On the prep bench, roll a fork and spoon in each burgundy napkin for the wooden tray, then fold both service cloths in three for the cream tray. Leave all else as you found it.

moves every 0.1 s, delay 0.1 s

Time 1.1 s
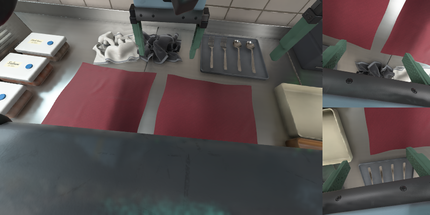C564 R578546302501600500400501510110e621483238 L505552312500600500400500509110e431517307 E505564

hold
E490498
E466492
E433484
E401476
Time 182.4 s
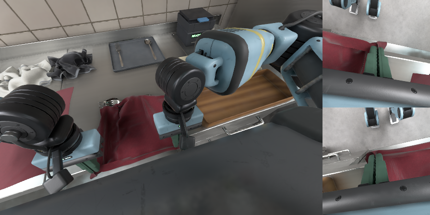C557 R514593277508596474405500470002e581537321 L456594258508596473405500470002e378533250 E483557

hold
hold
hold
hold
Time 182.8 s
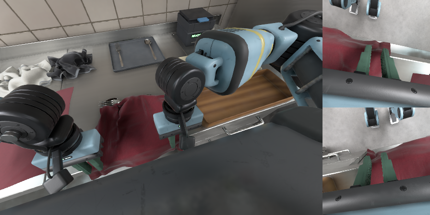C557 R514593277508596474405500470020e581537321 L456594258508596473405500470020e378533250 E483557

R500498500 L500497501501500500500
R500495501501500500503 L500494501502500500503
R500492501503500500500 L499492500502500500500
R501491501503500501500 L498491500502500501500
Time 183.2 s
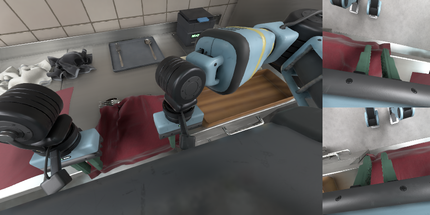C557 R514592277508596474405500470023e581537321 L456592259508596475405500470023e378533250 E483557

R501490502503500501500 L498490500503500501500
R501490502503500501504 L498490501503500501504
R500489502503500501500 L498489501503500501500
R500489503503500501500e501486498 L498489501504500501500
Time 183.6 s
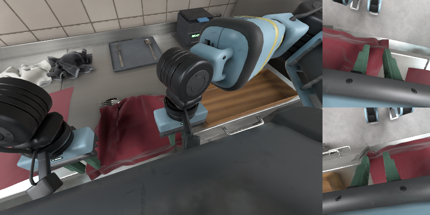C557 R514588278507598479405500470027e581533320 L455588259507598479405500470027e377530248 E483557

R500490503504500501500e500486498 L498490502504500501500
R501491503504500501500e502493499 L499491503504500502504
R501493504503496502500e501494498 L499492503503497502500
R501495504503491502500e501495499 L499494503502492501500
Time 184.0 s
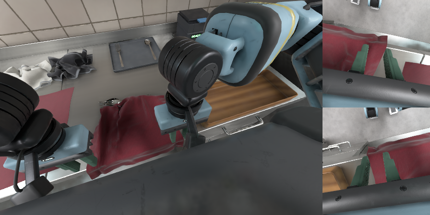C557 R514584279505599484405500470027e582529320 L454584260505599484405500470031e377527247 E483557

R500495505502487501500 L498495504502487501500
R499495506501484501500 L498495506501484502504
R499495508501482502500 L498495508501482502500
R499495510501482502500 L497496508501481501500e499494495
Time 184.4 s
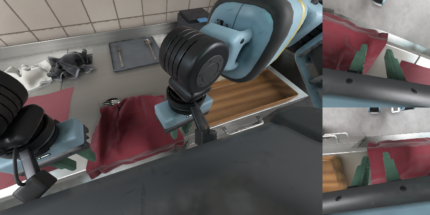C557 R515581281505599488412499452027e582528320 L454581262505599489412499453035e377524246 E483557

R499496512501482501500 L496496510501481501500e499493495
R497496513501482501500 L496495512501482501504
R497496515501482502500 L496496513500482501500
R497496516501481502497 L495496515500481502500
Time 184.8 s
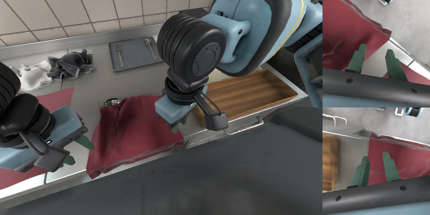C557 R514579286506599491429498430027e582528320 L452579266506599492429498430039e376522245 E483557

R496496518501481502500 L495496516501481502500
R495497519501482502500 L495497517501482502503
R495497520501482501500 L494497518501482502500e501494500
R495497521502482501500 L493497520501482501500e502494500
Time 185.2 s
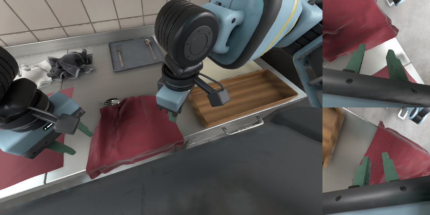C557 R512578293505600493449496414024e583530320 L450578272505600493449497414042e377521245 E483557

R495498522502482502500 L493497521501483501500
R494498523501483502500 L494498521501483502504
R494498523501483502500 L494498521501483502500
R494498523501484501497 L494498521501484501500
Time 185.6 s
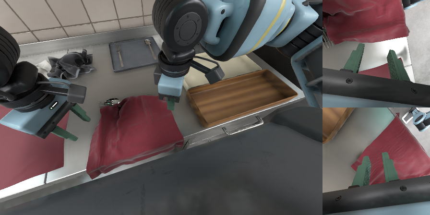C557 R510577304504600496477497403024e583532320 L447577282504600496478497403046e378519246 E483557

R494499522501485501500 L493499521501485501500
R494499522501485502500e498498500 L493499521501485501500
R494499522501486502500 L494499520501486502500e505495505
R495499522502487501500 L495499520501487502503
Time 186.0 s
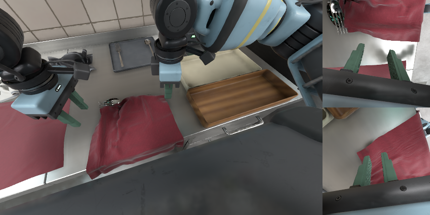C557 R507576314502600497502497400021e582532320 L444576292503600498502498400046e379519248 E483557

R495499520502487501500 L495499519501488501500
R494500519501488501500 L495500518500489501500
R494500518500490501500 L495500517501490501500
R496500516501491501500 L496500515501491501500
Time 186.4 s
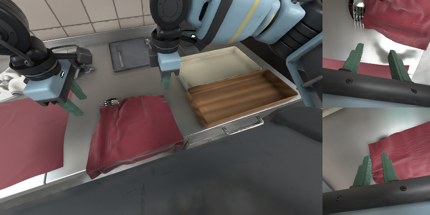C557 R505575323501600499521499402021e580532320 L442575300501600499521499402049e382517251 E483557

R497499511501494501500 L497500510501493500500
hold
L499500501
hold
